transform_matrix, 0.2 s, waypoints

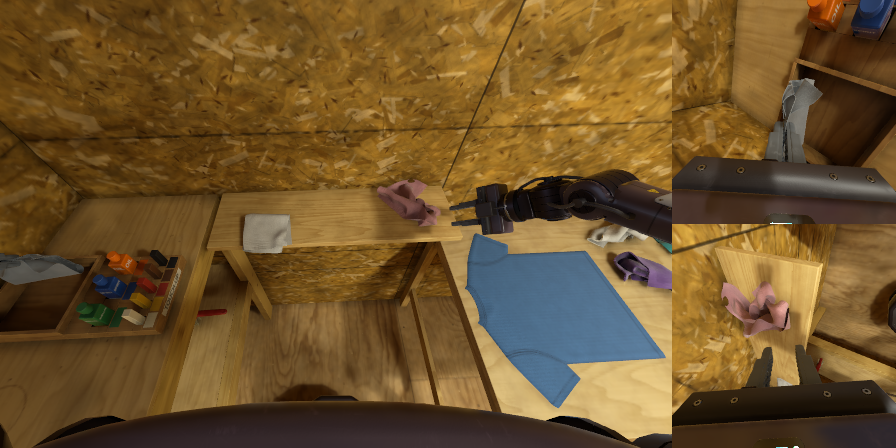R 570 -312 1112, 43 51 -74, -83 -9 -55, 30. L 409 684 1154, 55 15 -82, -79 -21 -57, 3. Base. Head 0 52. Camera 130 1 1635, 62 0 -79, 0 -100 0
right matrix: 0.350 -0.831 0.433 0.570 -0.854 -0.093 0.512 -0.312 -0.385 -0.549 -0.742 1.112; gripper: 0.030
left matrix: 0.258 -0.793 0.551 0.409 -0.966 -0.212 0.147 0.684 0.000 -0.571 -0.821 1.154; gripper: 0.003
base: 0.000 0.000 0.000
head: 0.000 0.900

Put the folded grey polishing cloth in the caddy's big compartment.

left matrix: 0.265 -0.788 0.556 0.406 -0.964 -0.218 0.150 0.690 0.003 -0.576 -0.817 1.137; gripper: 0.000
head: -0.001 0.900
